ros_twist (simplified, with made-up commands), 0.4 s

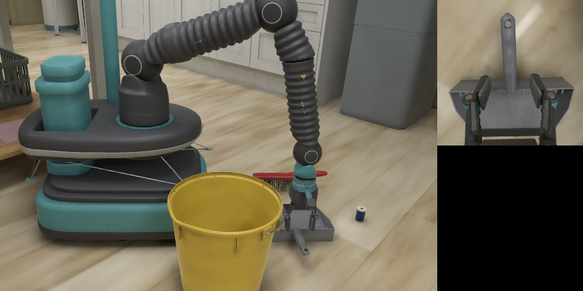R 528 -218 83, 1 -9 -100, -100 -1 0, 60. Camera 205 -1216 798, 7 91 -42, 100 -6 4

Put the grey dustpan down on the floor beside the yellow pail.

twist: {linear: {x: 0.000, y: 0.011, z: 0.163}, angular: {x: 0.00, y: 0.00, z: 0.00}}
gripper: {position: 0.060}
